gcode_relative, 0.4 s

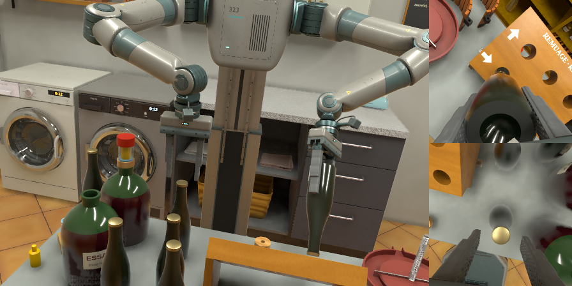R 635 -131 271, 0 0 -100, 0 -100 0, 65. L 623 246 258, 64 -6 -77, 58 -61 53, 69. Base. Camera 1573 -9 744, -93 -4 -37, -8 99 9

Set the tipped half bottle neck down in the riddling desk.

T1 G91 G1 X-0.3 Y-0.2 Z-14.7
T2 G91 G1 X7.3 Y-2.2 Z-6.4 A0.2 B-0.4 C0.5 S58.4
